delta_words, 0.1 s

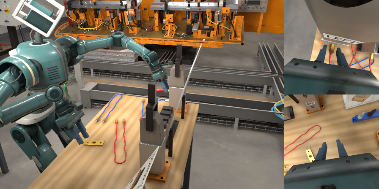R -242 586 844, 43 89 -13, -30 0 -95, 32. L 135 621 1387, 43 89 -13, -30 0 -96, 32. Base. Camera 739, -1 43 90, 100 2 0

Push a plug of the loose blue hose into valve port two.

R right 0 L left 2 up 1 tipaway 0
